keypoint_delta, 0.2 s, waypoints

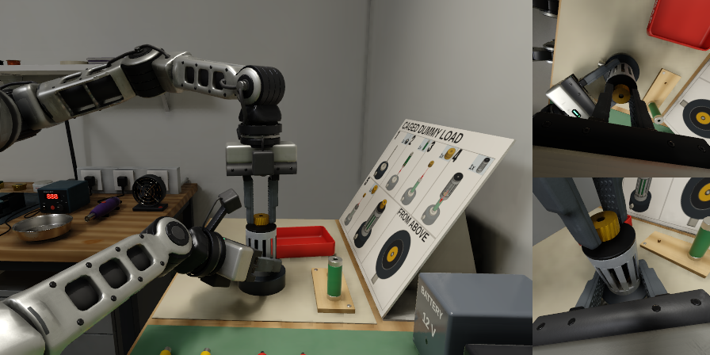R -11 274 568, 59 42 68, 76 0 -65, 51. L -10 194 570, 0 100 0, 99 0 12, 26. Camera 319, 0 22 98, 100 1 0

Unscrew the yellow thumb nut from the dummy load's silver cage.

R500500500507500494492500507 L500500500512500514488500487
